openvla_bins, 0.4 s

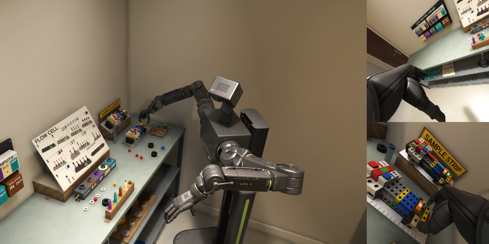R -279 -1 2190, -11 87 49, -94 -25 23, 26, tips 12 12 104, 13 66 105, 5 36 62, -9 34 55, -18 32 50. L -11 337 1112, -8 86 50, 97 -4 22, 81, tips 13 10 103, 18 -89 104, 3 -90 105, -11 -90 102, -24 -88 86. Base. Camera 1193, 8 -87 -49

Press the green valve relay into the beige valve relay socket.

198 118 149 130 131 127 86 128 128 128 128 128 128 128 128 128 128 128 128 128 128 128 129 128 128 128 128 128 255 128 128 128 128 128 128 128 128 128 128 128 128 128 128 128 128 128 128
